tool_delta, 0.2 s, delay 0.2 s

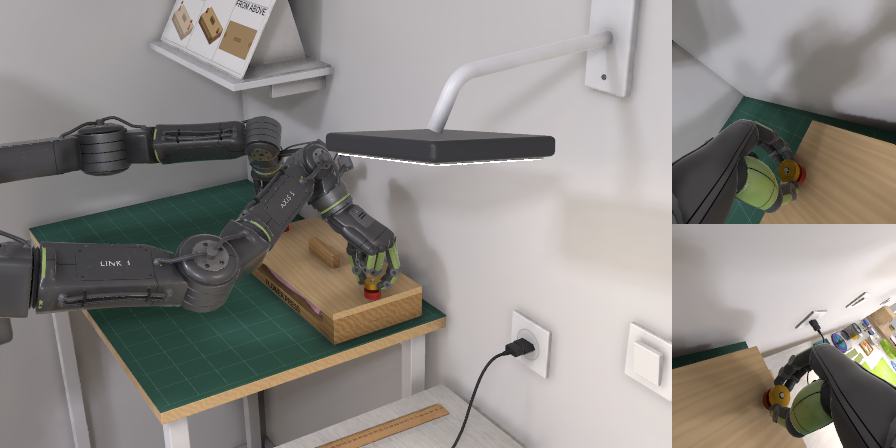R 43 712 1383, 0 100 2, 91 1 -42, 21, tips 14 28 124, 23 63 125, 6 65 125, -9 41 57, -21 40 52. L -129 713 1670, -1 100 0, -4 0 -100, 25, tips 14 -27 124, 24 -67 125, 6 -67 126, -10 -41 66, -22 -39 60. Base. Camera 805, -1 40 92, 100 3 0

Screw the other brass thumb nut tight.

R500499502501499506485t504520494i498492498m500491497r499503498l500501499 L500500500500500495481t504473491i498512497m499513495r500500497l501500497 B500500500
